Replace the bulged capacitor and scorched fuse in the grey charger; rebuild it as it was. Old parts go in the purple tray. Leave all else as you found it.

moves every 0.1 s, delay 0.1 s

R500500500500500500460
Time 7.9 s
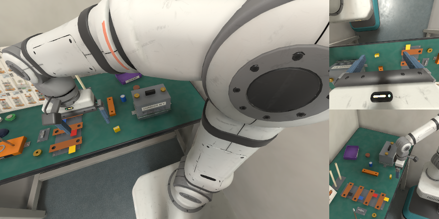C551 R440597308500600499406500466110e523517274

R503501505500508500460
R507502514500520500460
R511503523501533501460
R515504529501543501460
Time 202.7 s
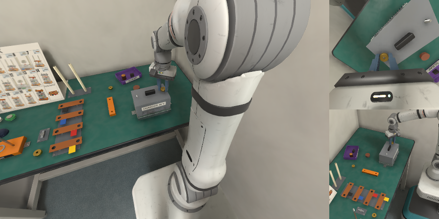C551 R500614372500600500409500542024e521518289

R500500500500561501500
R500500500500561501500
R500500500500561501500
R500500500501561500500
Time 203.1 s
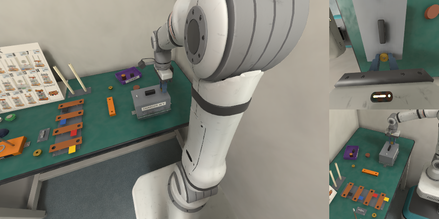C551 R500614372500600499476501597024e521518290

R500500500501560500500
R500500500501560501500
R500500500501561501500
R500500500500553500510
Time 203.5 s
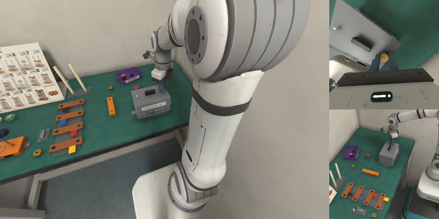C551 R500614372500600500560500580024e521518290

R500500500500511500507
R500500500500466500500
R500500500500444500500
R500500500500439499500
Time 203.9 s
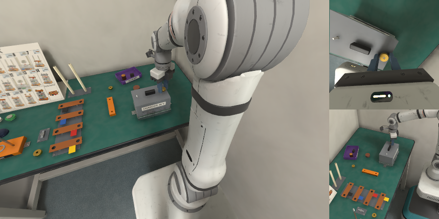C551 R500614372500600500558500581031e521518290

R500500500500439500500
R500500500500439500500
R500500500500440500500
R500500500500440500500
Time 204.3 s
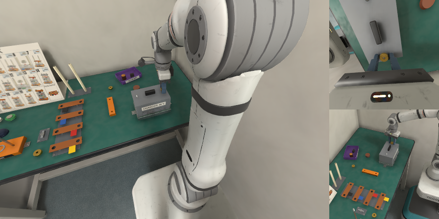C551 R500614372500600500472500596031e521518290

R500499500500439500500
R500500500500439499500
R500500500500440499500
R500500500500440500500
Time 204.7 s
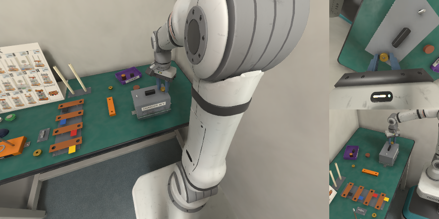C551 R499614372500600500408500538031e521518290

R501500500500439500500
R500500500500439499500
R500499500500440499500
R500499500500440499500
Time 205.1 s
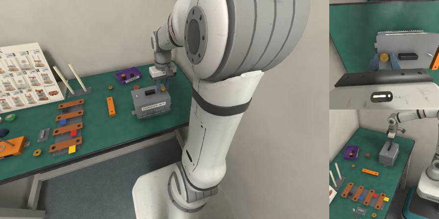C551 R499614372500600500412500452031e521518290

R500500500500439500500
R500500500499439500500
R500500500500440499500
R500500500500440499500
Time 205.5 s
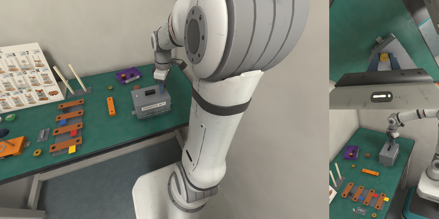C551 R500614372500600500483500401031e521518290

R500500499500439500500
R500500500500439500500
R500500500500440500500
R500500500500440499500
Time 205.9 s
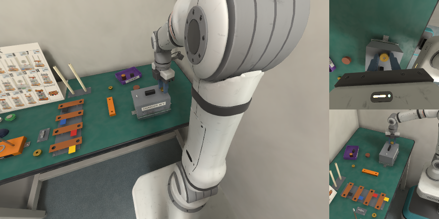C551 R499614372500600500567500425031e521518290

R500500500500439499500
R500499500500443500500
R500499500500464500500
R501500500
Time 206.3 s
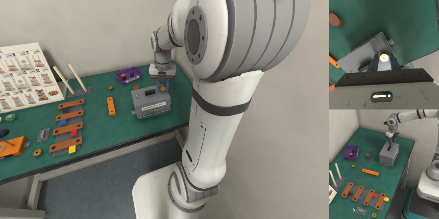C551 R500614372500600500600500499031e521518290

hold
R500500500
R500500500500504500469
R500500500500525500500
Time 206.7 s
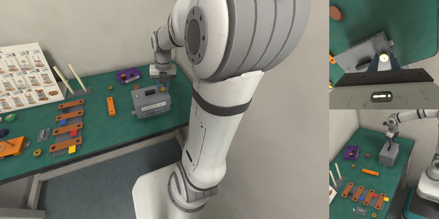C551 R500614372500600500600500503031e521518289

R500500500500547500500
R500500500500558501500
R500500500500560501500
R500500500500561500500
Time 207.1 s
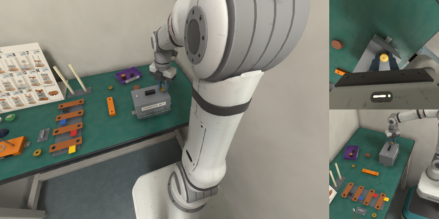C551 R500614372500600500579500439025e521518290

R500500500500561500500
R500500500501561501500
R500500500501561500500
R500500500500560500500
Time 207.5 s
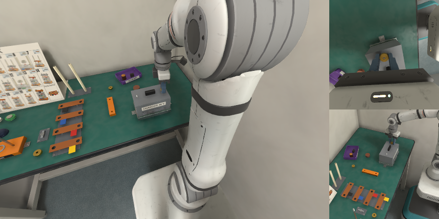C551 R500614372500600500502500400025e521518290

R500500500501560501500
R500500500501561501500
R500500500500561500500
R500500500500560500500
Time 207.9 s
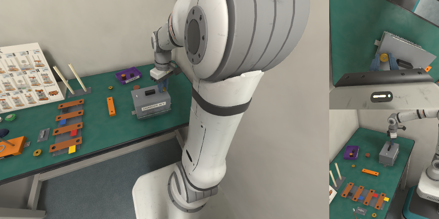C551 R500614372500600500423500436025e521518290

R500500500500560500500
R500500500500561500500
R500500500501561501500
R500500500501561501500
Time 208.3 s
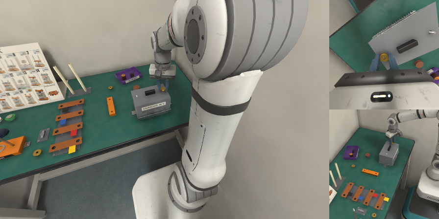C551 R500614372500600499402500520025e521518290

R500500500500560501500
R500500500500560501500
R500500500501561501500
R500500500501561501500
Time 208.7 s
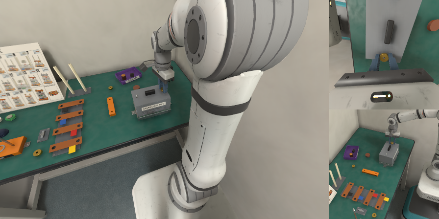C551 R500615372500600500454501589025e521518290

R500500500501561501500
R500500500501561500500
R500500500501560500500
R500500500501560500500
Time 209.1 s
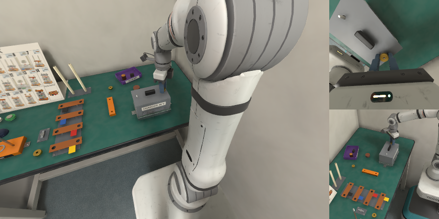C551 R500615372500600500541500591025e521518290

R500499500501553500510
R500499500501511500506
R500499500501466500500
R500500500500444500500
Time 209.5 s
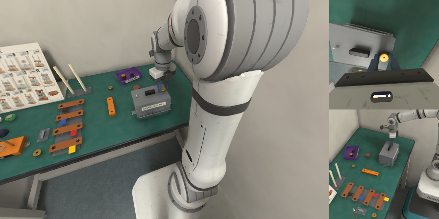C551 R500614372500600500574500567031e521518290

R500500500500440500500
R500500500500439500500
R500500500500439499500
R500500500500439499500
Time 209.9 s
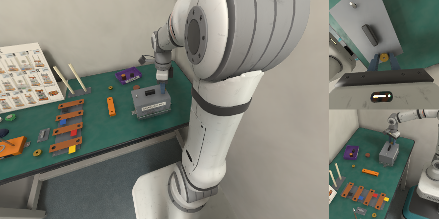C551 R500614372500600500494500600031e521518290

R500500500500439500500
R501500500500440500500
R500500500500440499500
R500500500500439499500
